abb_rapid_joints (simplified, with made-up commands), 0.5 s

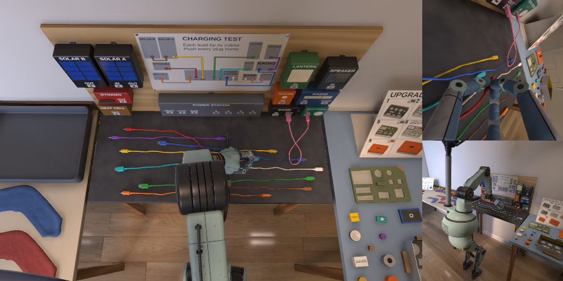R joints -12 46 108 90 -54 39, 512 -83 828, 34 -74 -58, -68 -62 39, 2, tips 0 -12 145, 3 2 141, -8 9 145. Torso joints 263. Base. Camera 172 38 1877, 35 3 -94, 10 -100 1
MoveAbsJ [-12.4,46.2,107.9,90.1,-54.4,39.4], v10, fine, tool0;
g_MoveTo 2.3;
Set_thumb [0.0,-12.4,144.8];
Set_index [2.9,1.6,141.1];
Set_middle [-7.8,8.8,144.7];
Set_torso [262.5];
Set_base [0.0,0.0,0.0];

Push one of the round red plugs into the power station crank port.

MoveAbsJ [-16.5,40.7,122.2,67.9,-52.9,49.9], v200, fine, tool0;
g_MoveTo 0.0;
Set_thumb [0.0,-1.2,138.7];
Set_index [-4.8,-3.0,135.9];
Set_middle [4.9,-2.8,135.0];
